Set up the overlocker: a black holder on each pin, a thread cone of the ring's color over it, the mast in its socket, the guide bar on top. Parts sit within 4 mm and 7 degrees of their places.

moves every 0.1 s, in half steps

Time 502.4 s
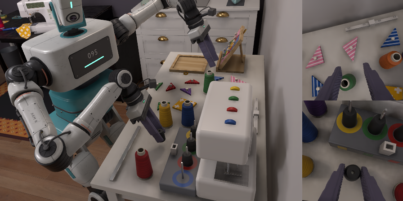C534 R493663430541591492480500402034e419628382 L554634505539591483460500409046e509582588

R522440435499506502500
R528448424500506500500
R529454419500506500500
R528458417498506499500
R529462415500506497500
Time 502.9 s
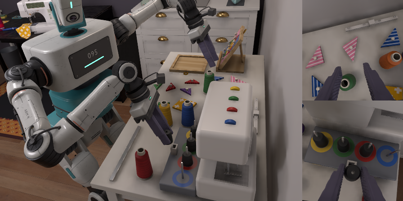C534 R500649409540591490475500403034e417619378 L554634505539591483460500409046e509582588

R531466413
R529468412498506499500
R529478419498506499500
R525488432498506499500
R515504452
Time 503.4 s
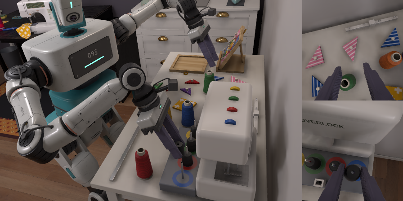C534 R508642387540591488470500405034e416613376 L554634505539591483460500409046e509582588

R509512474498504499500
R503512490
hold
hold
R500500500
hold
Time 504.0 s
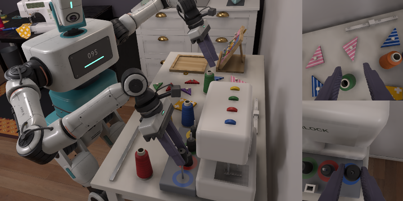C534 R509644383540591487468500405034e415614376 L554634505539591483460500409046e509582588

R500506500
R500512500
R500516500
R500518500
R500524500
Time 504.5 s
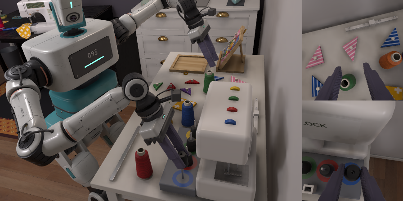C534 R509648383540591487469500405034e414615376 L554634505539591483460500409046e509582588

R500534500
R500546500
R500554500
R500548500
R500536500
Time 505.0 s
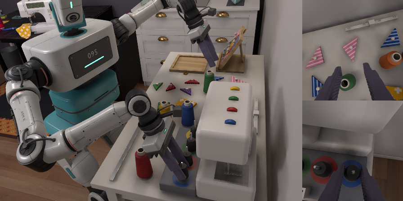C534 R509659383540591487468500405034e412621376 L554634505539591483460500409046e509582588

R500526500
R500518500502500501512
hold
R500502500
hold
